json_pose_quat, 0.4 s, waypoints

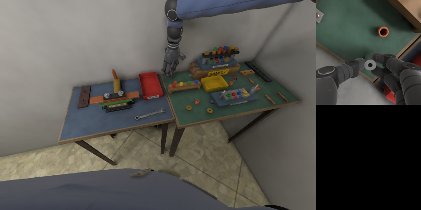R 773 110 47, 4 1 -100, -89 46 -4, 12, tips 0 -17 177, 15 17 178, -15 16 178. Base. Camera 128 17 555, 57 16 -80, 27 -96 0
{"arm": {"position": [0.773, 0.110, 0.047], "rotation": [0.020, -0.519, 0.854, -0.008], "gripper": 0.012, "thumb": [0.000, -0.017, 0.177], "index": [0.015, 0.017, 0.178], "middle": [-0.015, 0.016, 0.178]}, "base": [0.000, 0.000, 0.000]}

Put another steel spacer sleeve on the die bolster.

{"arm": {"position": [0.769, 0.100, 0.066], "gripper": 0.000, "thumb": [0.000, -0.011, 0.174], "index": [0.015, 0.012, 0.177], "middle": [-0.015, 0.013, 0.177]}}
